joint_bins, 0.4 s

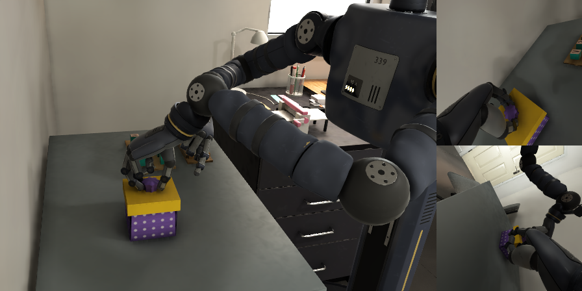R joints 11 61 -28 129 63 -37 -40, 459 -172 71, 55 11 -83, 20 95 26, 0, tips 33 78 94, 29 110 121, 6 40 64, -10 38 59, -22 37 55. L joints 68 13 -69 88 45 -73 38, 584 -63 103, 0 -1 -100, -85 52 0, 24, tips 15 -25 124, 23 -65 125, 7 -64 125, -10 -43 56, -22 -41 51. Torso joints 649. Base. Camera 816 623 519, -44 -80 -41, -89 46 7

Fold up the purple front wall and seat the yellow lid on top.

128 128 128 128 128 128 128 0 128 128 128 128 128 128 128 128 128 128 128 128 128 128 128 128 128 128 128 128 128 128 131 128 135 128 128 119 128 128 117 128 128 129 135 128 129 132 128 128 128 128
